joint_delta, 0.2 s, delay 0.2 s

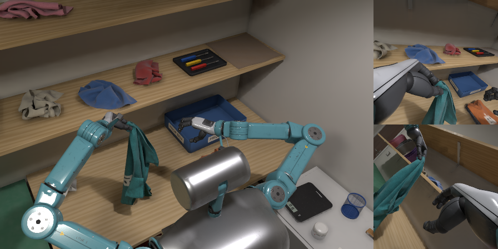R joints 129 74 -103 138 56 -38 58, 455 -160 400, 50 34 -79, 66 44 61, 47, tips 15 16 125, 21 78 125, 4 78 125. L joints 115 44 -71 101 93 -62 82, 508 64 500, -1 -75 -66, -100 0 0, 0, tips 14 -40 125, 21 -52 126, 3 -49 126. Torso joints 337. Base. Camera -372 408 1311, 63 -43 -65, -54 -84 4

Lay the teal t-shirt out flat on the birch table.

R437607452504509640356501t500499500i500500500m500500500 L501501502498503498497500t505462480i498523488m503514493 B500500500
